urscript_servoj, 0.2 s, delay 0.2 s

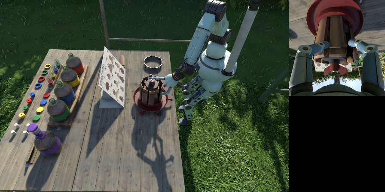R joints -53 34 107 -61 38 55, 405 362 209, 50 -11 -86, 61 75 26, 108, tips 0 -31 146, 35 22 147, -98 57 127. Torso joints 300. Base. Camera 525 1179 1165, 0 -61 -79, -100 -3 3
servoj([-0.9269, 0.5857, 1.8668, -1.0583, 0.6682, 0.9662])
rq_move(62)
set_thumb([0.000, -0.031, 0.146])
set_index([0.035, 0.022, 0.147])
set_middle([-0.098, 0.057, 0.127])
set_torso([0.300])
set_base([0.000, 0.000, 0.0000])

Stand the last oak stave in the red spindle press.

servoj([-0.9485, 0.5096, 1.8956, -0.9511, 0.6996, 0.8223])
set_index([0.036, 0.022, 0.147])
set_middle([-0.097, 0.057, 0.127])
